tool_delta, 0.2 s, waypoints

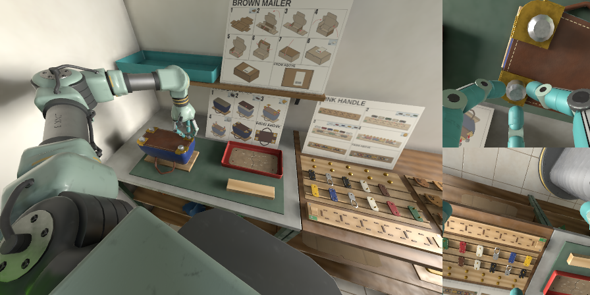R 456 291 6, 0 100 0, -86 0 51, 142, tips 0 -82 147, 71 41 146, -71 41 146. L -153 440 511, 0 100 0, -84 0 -54, 26, tips 0 21 146, 19 -11 146, -18 -10 146. Base. Camera 1408, 0 72 69, 100 0 0

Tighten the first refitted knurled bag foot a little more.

R500500500t500500500i500500500m500500500 L499499512500500500495t500497500i497502500m502501500 B500500500
